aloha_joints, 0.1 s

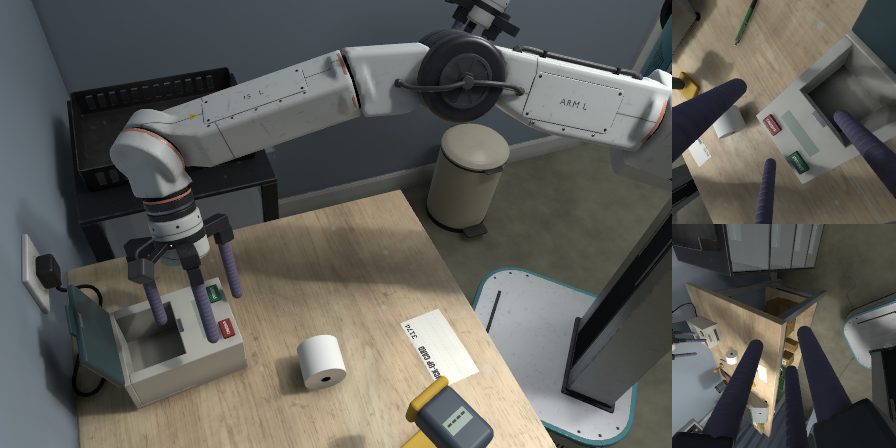R joints 114 41 78 129 76 61 -117, 474 43 1079, 24 48 -84, 25 -87 -43, 49. L joints 109 20 -33 37 27 -98 -71, 628 685 1000, -38 32 -87, 89 38 -25, 116. Torso joints 753. Camera 312 997 1694, 24 -60 -76, -91 -42 5
[1.896, 0.348, -0.581, 0.651, 0.472, -1.717, -1.241, 1.00, 1.994, 0.714, 1.368, 2.254, 1.323, 1.068, -2.037, 0.42, 0.753]

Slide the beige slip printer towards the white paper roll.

[1.879, 0.346, -0.576, 0.658, 0.467, -1.693, -1.244, 1.00, 1.994, 0.713, 1.368, 2.253, 1.323, 1.068, -2.037, 0.42, 0.753]
